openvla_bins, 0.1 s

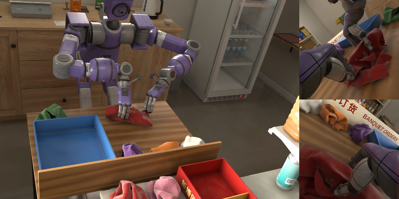R -123 75 1535, -16 84 52, 16 54 -83, 44, tips 24 0 124, 22 62 128, 2 57 130, -12 54 122. L -13 48 1602, -31 93 18, 35 -6 94, 0, tips 13 -41 125, 21 -51 126, 3 -48 126, -12 -47 121. Base. Camera 927, 16 -84 -52

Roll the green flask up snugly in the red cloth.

128 130 129 128 128 128 77 128 129 128 128 128 128 128 128 128 128 128 128 128 130 129 128 128 128 0 128 128 128 128 128 128 128 128 128 128 128 128 128 128 128
